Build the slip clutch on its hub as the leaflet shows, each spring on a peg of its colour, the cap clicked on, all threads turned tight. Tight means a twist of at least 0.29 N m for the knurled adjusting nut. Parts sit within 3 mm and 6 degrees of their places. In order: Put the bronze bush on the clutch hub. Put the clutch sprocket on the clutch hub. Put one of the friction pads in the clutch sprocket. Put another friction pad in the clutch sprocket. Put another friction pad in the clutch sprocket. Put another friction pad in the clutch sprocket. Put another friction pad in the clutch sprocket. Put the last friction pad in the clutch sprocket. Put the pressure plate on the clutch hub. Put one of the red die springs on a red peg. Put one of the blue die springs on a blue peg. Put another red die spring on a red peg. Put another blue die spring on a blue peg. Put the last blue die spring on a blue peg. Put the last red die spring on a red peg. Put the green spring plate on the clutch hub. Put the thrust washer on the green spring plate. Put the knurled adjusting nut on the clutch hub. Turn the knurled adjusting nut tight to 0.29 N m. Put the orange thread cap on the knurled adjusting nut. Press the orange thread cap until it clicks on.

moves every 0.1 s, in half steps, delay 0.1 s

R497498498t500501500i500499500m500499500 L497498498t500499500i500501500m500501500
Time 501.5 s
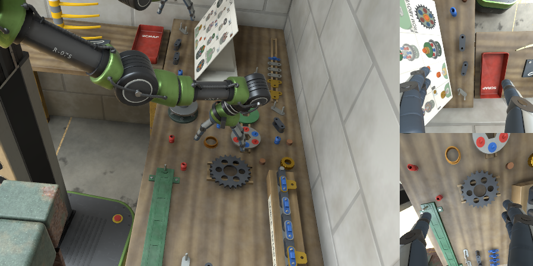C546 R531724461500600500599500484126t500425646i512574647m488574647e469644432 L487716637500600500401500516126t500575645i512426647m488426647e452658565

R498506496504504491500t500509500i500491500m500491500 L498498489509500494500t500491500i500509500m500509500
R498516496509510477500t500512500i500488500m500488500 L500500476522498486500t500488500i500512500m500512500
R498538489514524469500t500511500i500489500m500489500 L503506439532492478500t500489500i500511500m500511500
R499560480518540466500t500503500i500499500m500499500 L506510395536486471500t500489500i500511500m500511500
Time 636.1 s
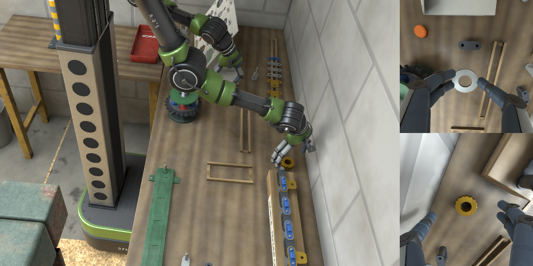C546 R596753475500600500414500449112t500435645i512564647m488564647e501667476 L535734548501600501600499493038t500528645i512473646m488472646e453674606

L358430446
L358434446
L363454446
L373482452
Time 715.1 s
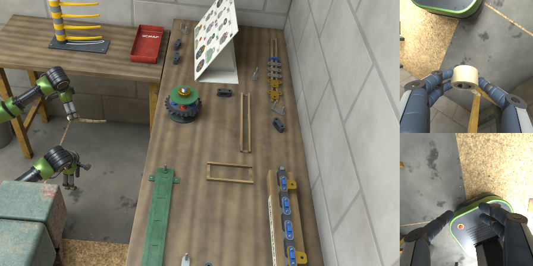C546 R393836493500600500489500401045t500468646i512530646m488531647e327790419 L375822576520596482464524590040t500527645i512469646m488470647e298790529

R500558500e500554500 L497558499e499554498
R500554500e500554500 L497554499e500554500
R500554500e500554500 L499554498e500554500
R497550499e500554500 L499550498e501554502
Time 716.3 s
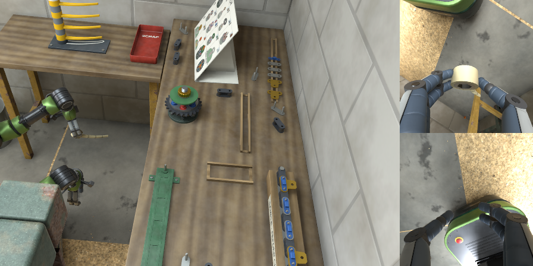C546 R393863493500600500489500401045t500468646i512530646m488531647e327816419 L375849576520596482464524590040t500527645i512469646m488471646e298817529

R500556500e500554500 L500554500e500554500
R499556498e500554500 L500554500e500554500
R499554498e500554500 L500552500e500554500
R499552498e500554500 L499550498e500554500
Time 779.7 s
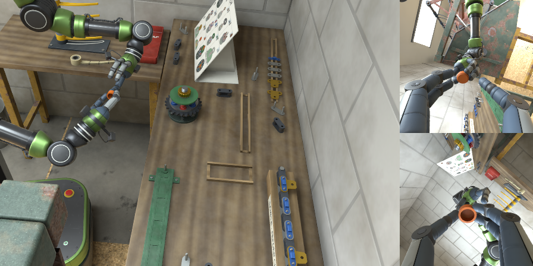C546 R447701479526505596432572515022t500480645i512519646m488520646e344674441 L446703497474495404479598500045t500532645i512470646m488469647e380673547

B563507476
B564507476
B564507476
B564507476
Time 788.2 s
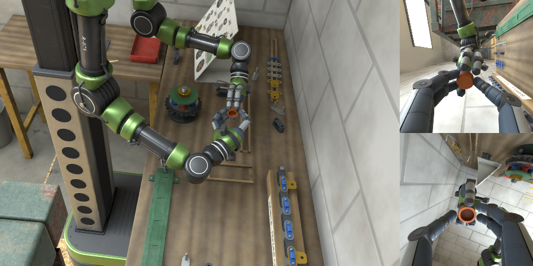C546 R538702469520505598411542516038t500472646i512526646m488527647e440677454 L539703474480495402517598491023t500520645i512480646m488480646e466677556

hold
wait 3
R498500486 Lt500485495i500513496m500513496
R496500473 Lt500476489i500520492m500519492
R494500459 Lt500475488i500521492m500521492
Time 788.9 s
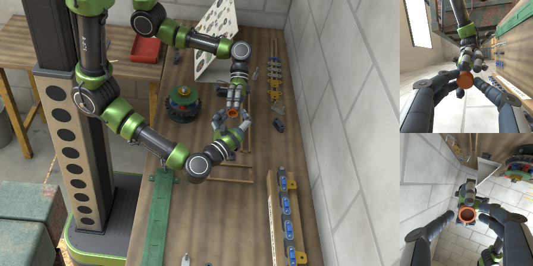C546 R538702469520505598411542516043t500469646i512530646m488530647e440677454 L539703474480495402517598491022t500520645i512480646m488480646e466677556

R493500451 Lt500475488i500522491
R493498451
R494498457 Lt500476489m500521492
R497500472
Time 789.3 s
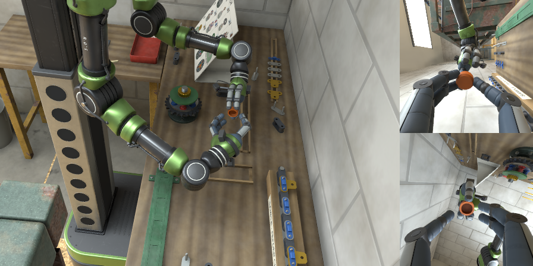C546 R537702462520505598411542516043t500469646i512530646m488530647e443677454 L539703474480495402517598491021t500519644i512480646m488480646e466677556

hold
hold
hold
hold
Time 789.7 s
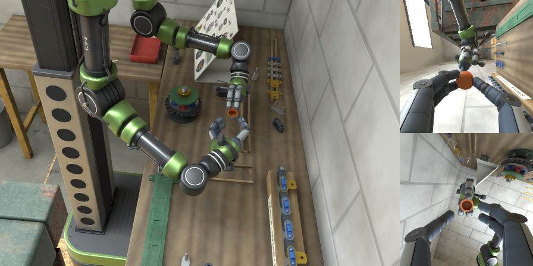C546 R536702459520505598411542516043t500469646i512530646m488530647e443677453 L539703474480495402517598491021t500519644i512480646m488480646e466677556

L481506505507504491500
R500502500500498500500 L454510512516508480500
R496506518498492499500 L416516522527516466500
R490512538497484500500 L388522531538522456500
R484518562494476501500 L377530542547530448500
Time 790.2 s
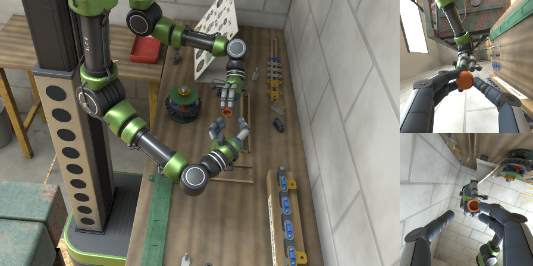C546 R536702461518506598410542514043t500469646i512530646m488530647e443677453 L530705476476507403528596500021t500519644i512480646m488480646e456678560

R479524575493470502500 L385540554555534444500
R472526583492466501500 L421552567563534443500
R468526585492464501500 L461562578573530443500
R462526583493462499500 L506572589583522444500
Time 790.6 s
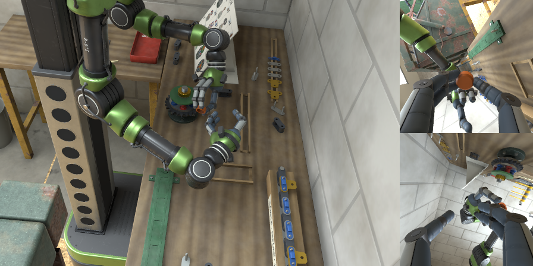C546 R531706473501510600409542497043t500469646i512530646m488530647e443677452 L513713486467545417558579520021t500519644i512480646m488480646e443676567

R459526580493462499500 L534572599589516443500
R455526576493462499500 L534552611589514443500
R450526573493462499500 L517522623585514442500
R446526572493462499500 L488486628574516446500
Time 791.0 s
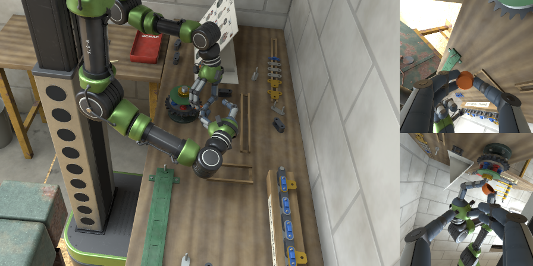C546 R524710486480514597412541476043t500469646i512530646m488530647e444677450 L516724503481585452581541542021t500519644i512480646m488480646e441675572

R442526569493462499500 L462466625560518453500
R439526567491462498500 L448474610548518469500
R437526563491462498500 L442498592540516486500
R437524557492462497500 L449520567530514498500
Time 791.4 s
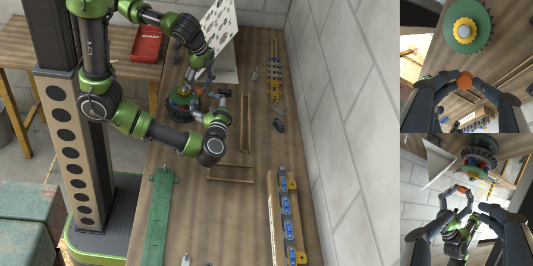C546 R514714498460518590420541456043t500469646i512530646m488530647e444677449 L511720524501599483591506542021t500519644i512480646m488480646e432669587

R436524551494462498500 L457532548522510507500
R442520541496466499500 L465534534517508508500
R451516533496472499500 L470532528513506510500
R468510518 L481524518
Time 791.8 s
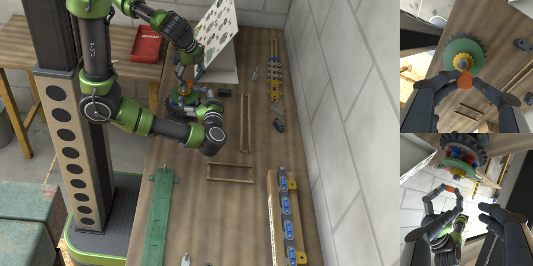C546 R503718506443522579431540439043t500469646i512530646m488530647e445677448 L503725532499600496593503537021t500519644i512480646m488480646e431666592

L490514510505502504500
L497504500
hold
hold
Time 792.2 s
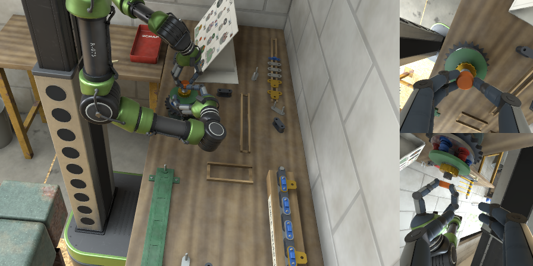C546 R500718508439523576435539435043t500469646i512530646m488530647e445677448 L501727535496600499593504535021t500519644i512480646m488480646e430666593

hold
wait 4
L501502498499500502500
L501506498
L501510498498500503500t500477490m500522491
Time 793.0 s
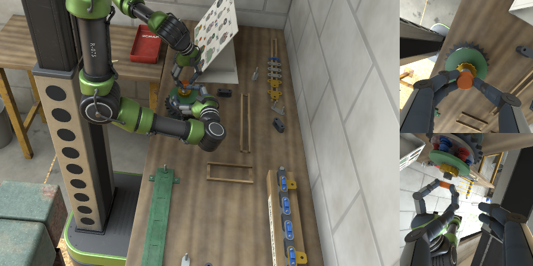C546 R500718508439523576435539435043t500469646i512530646m488530647e445677448 L501727535496600499593504535021t500519644i512480646m488480646e430666592

L502512497
L502512497
L502512497
L501510498
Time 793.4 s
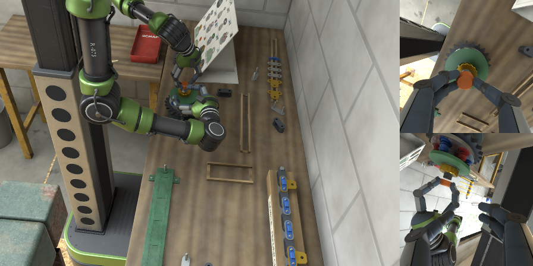C546 R500718508439523576435539435043t500469646i512530646m488530647e445677448 L501729534495600498593505535021t500519644i512480646m488480646e429666592

L501510498
L501510498
L501510498
L502510497
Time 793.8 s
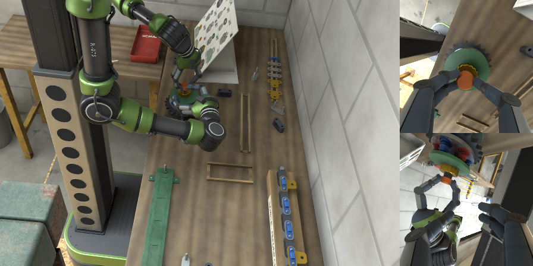C546 R500718508439523576435539435043t500469646i512530646m488530647e445677448 L501731535495600498593506535021t500519644i512480646m488480646e429666592

L502508497
L502508497
L501508498
hold
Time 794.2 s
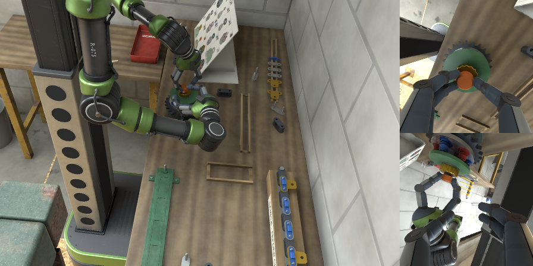C546 R500718508439523576435539435043t500469646i512530646m488530647e445677448 L501732534495600498593505535021t500519644i512480646m488480646e430666591

L501506498
L501500498
hold
hold
hold
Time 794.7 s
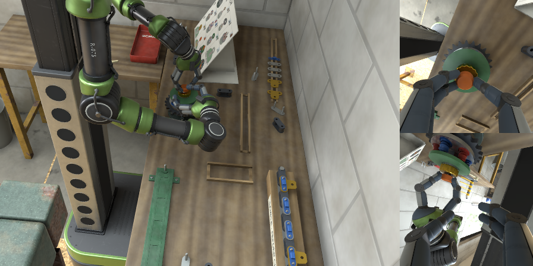C546 R500718508439523576435539435043t500469646i512530646m488530647e445677448 L501732535495600498593505535021t500519644i512480646m488480646e429666591

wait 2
L502504497
L502510497
L502514497
L500516497
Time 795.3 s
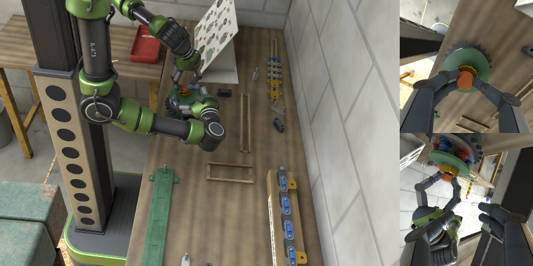C546 R500718508439523576435539435043t500469646i512530646m488530647e445677448 L501732534495600498593505535021t500519644i512480646m488481646e430666591

L500516497
L501516498
L501516498t500475488i500520492m500519493
L501518498
hold
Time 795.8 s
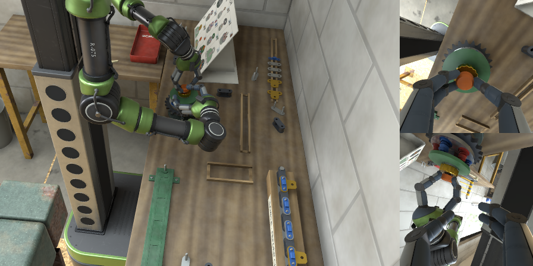C546 R500718508439523576435539435043t500469646i512530646m488530647e445677448 L501733534495600497593505535021t500518643i512480646m488480646e430666591

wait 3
L500512497
L500508497
L500504497
L500502497
hold
L500502497
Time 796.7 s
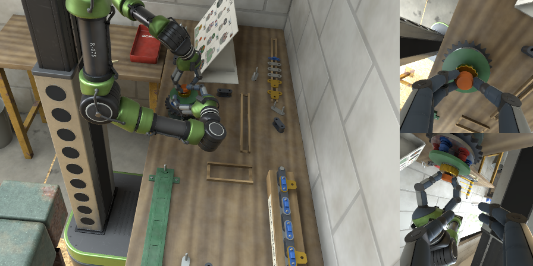C546 R500718508439523576435539435043t500469646i512530646m488530647e445677448 L501732534495600498593505535021t500518643i512480646m488480646e430666591

hold
hold
L501500498
hold
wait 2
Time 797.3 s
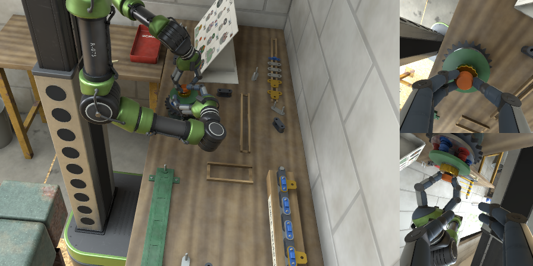C546 R500718508439523576435539435043t500469646i512530646m488530647e444677448 L501732535495600498593505535021t500518643i512480646m488480646e429666591

Lt500480492i500519494m500518494
Lt500491497i500508498m500508498
Lt500501500i500499500m500499500
Lt500502500i500498500m500498500
Lt500502500i500497500m500497500
L502502497t500503500i500496500m500496500
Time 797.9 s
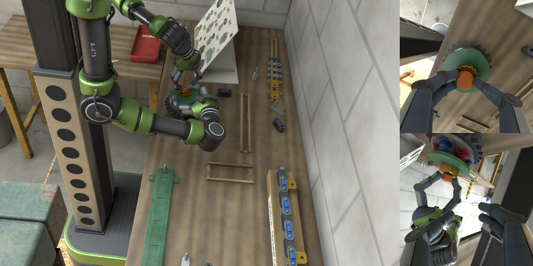C546 R500718508439523576435539435043t500469646i512530646m488530647e445677448 L501732535495600498593505535027t500521644i512477646m488477646e429666591

Lt500506501i500495500m500495500
Lt500507501
hold
hold
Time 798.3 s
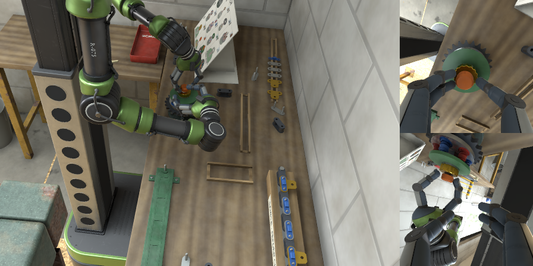C546 R500718508439523576435539435043t500469646i512530646m488530647e445677448 L501732534495600498593505535038t500527645i512472646m488473646e430666591

hold
hold
L501490498
L501478498
L501468498
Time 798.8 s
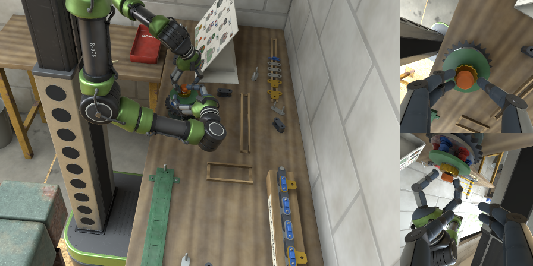C546 R500718508439523576435539435043t500469646i512530646m488530647e445677448 L501731534495600498593505535039t500528645i512472646m488472646e430666591

L501468498
L501476498
hold
hold
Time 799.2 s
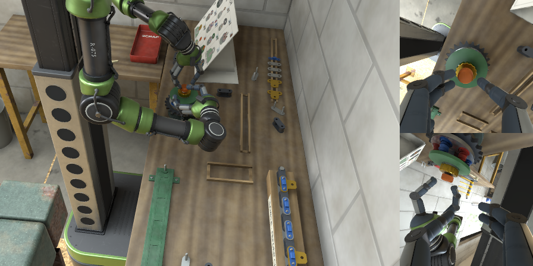C546 R500718508439523576435539435043t500469646i512530646m488530647e445677448 L501726535495600498593505535039t500528645i512472646m488472646e429666592

hold
hold
Lt500496500i500505500m500505500
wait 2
Lt500496500i500505500m500505500
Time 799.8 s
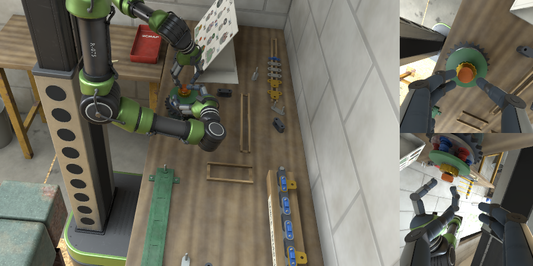C546 R500718508439523576435539435043t500469646i512530646m488530647e445677448 L501726535495600498593505535032t500525645i512476646m488476646e429666592

Lm500505500
Lt500496500i500504500m500505500
Lt500497501i500504500m500505500
Lt500496500i500504500m500505500
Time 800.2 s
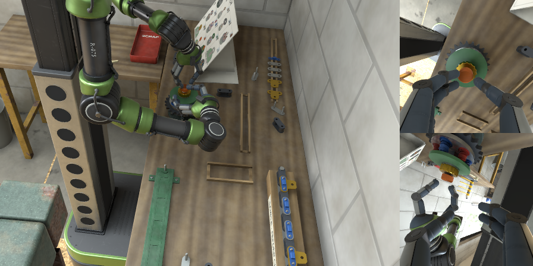C546 R500718508439523576435539435043t500469646i512530646m488530647e445677448 L501726535495600498593505535023t500521645i512480646m488481646e429666592

Lt500496500i500504500m500505500
Lt500495500i500505500m500505500
Lt500496500m500505500
Lt500496500i500505500m500505500
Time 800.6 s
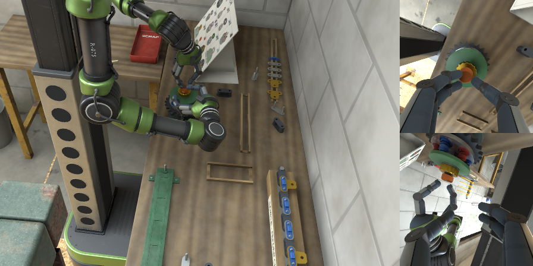C546 R500718508439523576435539435043t500469646i512530646m488530647e445677448 L501726535495600498593505535013t500516645i512485646m488487647e429666592

Lt500496500i500505500m500505500
Lt500496500i500505500m500505500
Lt500496500i500505500m500505500
Lt500496500i500505500m500504500
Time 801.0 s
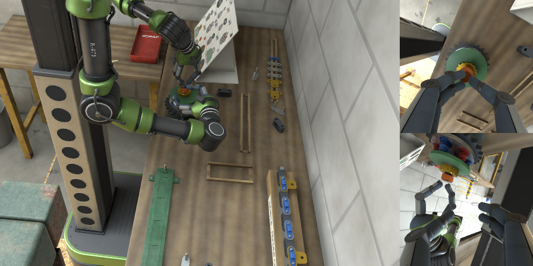C546 R500718508439523576435539435043t500469646i512530646m488530647e445677448 L501726535495600498593505535003t500511645i512491647m488493647e429666592

Lt500496500i500505500
Lt500496500i500503500
Lt500495498i500505498m500505498
Lt500486492i500511494m500512494
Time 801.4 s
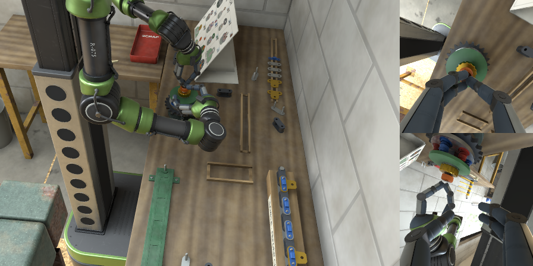C546 R500718508439523576435539435043t500469646i512530646m488530647e445677448 L501726535495600498593505535000t500507645i512496646m488496647e429666592

Lt500478486i500518490m500518490
Lt500484491i500513493m500513493
Lt500492496i500507497m500507496
Lt500499500i500501500m500502499
Lt500503502i500498501m500499501
L499502494t500502501
L498504493
